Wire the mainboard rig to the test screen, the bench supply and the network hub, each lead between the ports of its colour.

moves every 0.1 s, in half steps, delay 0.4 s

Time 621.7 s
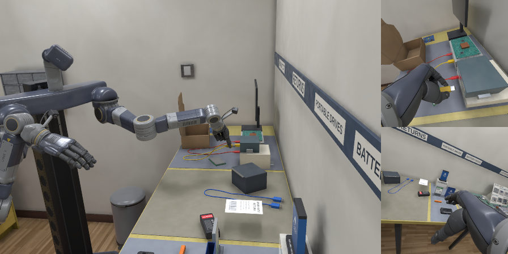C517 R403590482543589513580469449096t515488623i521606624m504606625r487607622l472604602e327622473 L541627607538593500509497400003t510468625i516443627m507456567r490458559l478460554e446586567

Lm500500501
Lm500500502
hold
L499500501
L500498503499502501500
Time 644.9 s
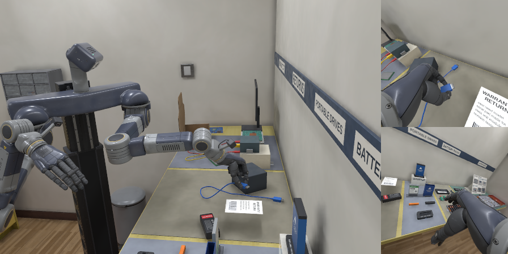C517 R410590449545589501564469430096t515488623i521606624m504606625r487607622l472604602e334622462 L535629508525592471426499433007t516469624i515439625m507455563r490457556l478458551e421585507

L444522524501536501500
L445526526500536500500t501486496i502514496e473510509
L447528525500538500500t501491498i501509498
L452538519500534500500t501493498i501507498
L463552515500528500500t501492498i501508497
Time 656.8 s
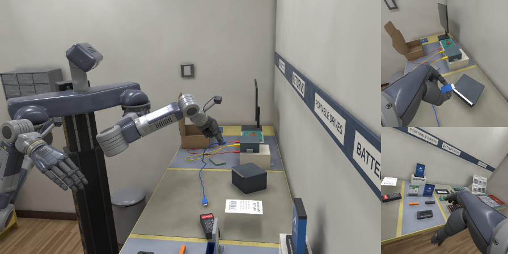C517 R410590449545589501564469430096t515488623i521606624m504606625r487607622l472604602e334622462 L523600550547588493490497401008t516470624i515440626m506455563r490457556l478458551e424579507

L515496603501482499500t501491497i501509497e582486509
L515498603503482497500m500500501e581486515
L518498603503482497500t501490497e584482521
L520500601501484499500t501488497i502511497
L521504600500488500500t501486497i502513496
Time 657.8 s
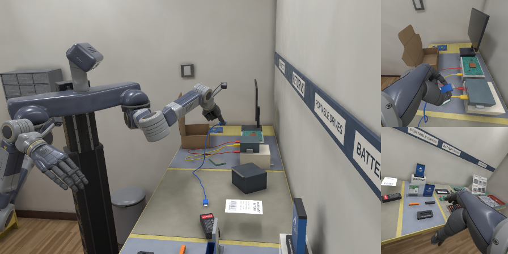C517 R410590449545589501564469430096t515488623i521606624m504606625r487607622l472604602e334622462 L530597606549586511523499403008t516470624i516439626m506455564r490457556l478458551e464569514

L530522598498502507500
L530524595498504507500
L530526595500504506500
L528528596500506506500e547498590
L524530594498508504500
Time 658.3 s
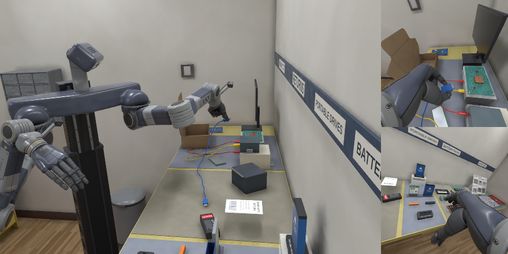C517 R410590449545589501564469430096t515488623i521606624m504606625r487607622l472604602e335622462 L538601634545588512526500404007t516469624i515439626m506455563r490457556l478458551e487563532

L518532594498512504500e536518592
L513538594498514504500e530532592
L504546591500518503500e520518593
L496552588500522503500e510506591
L488556584501526501500e503502595
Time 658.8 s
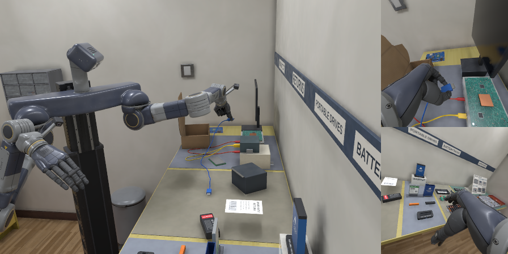C517 R411590450545589501564469430096t515488623i521606624m504606625r487607622l472604602e335622462 L546609660540591509521500402007t516469624i515439626m506455563r490457556l478458551e502562557

L481562580500530500500
L481568571500530500500
L492572562500528500500
L505564541501520499500
L515546516501510499500e493522531
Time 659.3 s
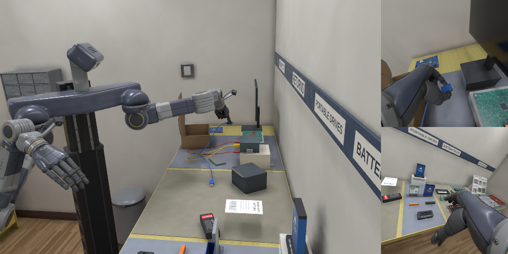C517 R411590450545589501564469430096t515488623i521606624m504606625r487607622l472604602e335622462 L547622686538593501503500400007t516469624i515439626m506455563r490457556l478458551e507566584

L516526496t500486496i503516494e500514511
L506510495t500487496i503515495
Lt499493498i501510497
L500498500i501509497
Lt500492498m500500501
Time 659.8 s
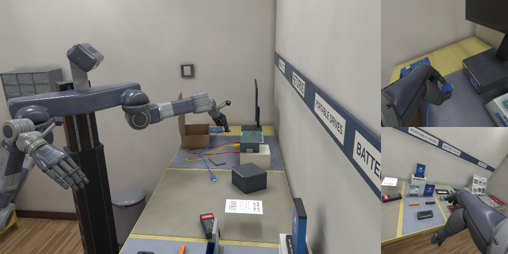C517 R411590450545589501564469430096t515488623i521606624m504606625r487607622l472604602e335622462 L546639699537593493483500402007t516469624i515439626m506455563r490457556l478458551e504573605

Lt500491498
hold
hold
hold
L496498498
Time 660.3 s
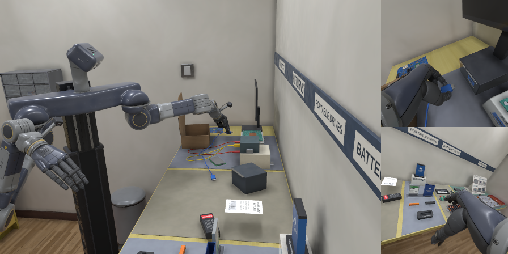C517 R410590450545589501564469430096t515488623i521606624m504606625r487607622l472604602e335622462 L547641699537593493483500402008t515471624i515440626m506455563r490457556l478458551e504574604

hold
hold
hold
hold
hold
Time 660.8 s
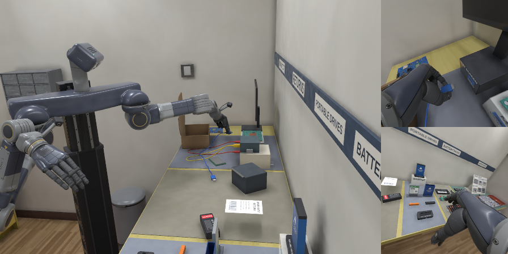C517 R411590450545589501564469430096t515488623i521606624m504606625r487607622l472604602e335622462 L547641699537593493483500402008t515471625i516440625m507455563r490457556l478458551e504574604

L504498499
L511498498
L523500495
L533500492
L537500490
L536500492
L526500495
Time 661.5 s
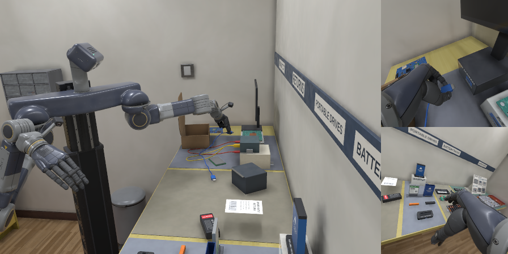C517 R411590450545589501564469430096t515488623i521606624m504606625r487607622l472604602e335622462 L550641698537593493483500402008t515471625i516440625m507455563r490457556l478458551e504574604

L514498498
L510496499
L507498499
L509498498
L507498496
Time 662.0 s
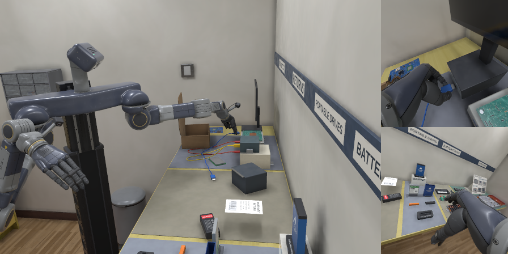C517 R411590450545589501564469430096t515488623i521606624m504606625r487607622l472604602e335622462 L559642696537593493483500402008t515471625i516440625m507455563r490457556l478458551e505579604

L507498496t503490497r500500501
Lt504488497i502511497
L504498496499500499500t504487497i502513496
Lt504485496i502515495m500500499r500500499
L503498497t504484496i503518494
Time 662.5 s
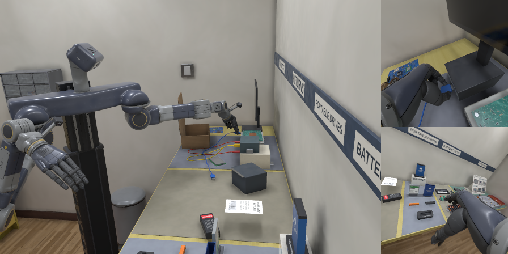C517 R410590450545589501564469430096t515488623i521606624m504606625r487607622l472604602e335622462 L561641696537593494483500401008t514470624i515439626m507455563r490457556l478458551e505580604

Lt504483495i503519493
L504498496t505479493i504522491
L510500491501496499500t506471488i506530486
L519500485501494499500t506470487i506531485
L519500485
L516500488499500499500e501496499
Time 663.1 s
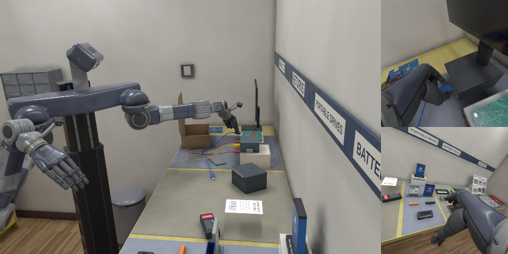C517 R410590450545589501564469430096t515488623i521606624m504606625r487607622l472604602e335622462 L561641696537593493483500401007t514469624i515439626m507455563r490457556l478458551e504580604

hold
hold
Lt508471488
hold
L516500488t509467485i508536481
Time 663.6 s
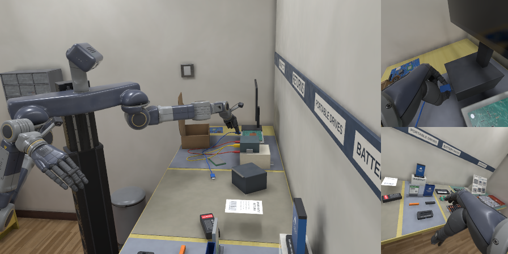C517 R410590450545589501564469430096t515488623i521606624m504606625r487607622l472604602e335622462 L562641695537593496487501401006t513468624i515439626m507455563r490457556l478458551e505581603

L523502484499498499500t510462481i509541476
L531504477499496499500t510461480i509542475
L531504477499498496500i510542475
Lt508461480i509543475
hold
hold
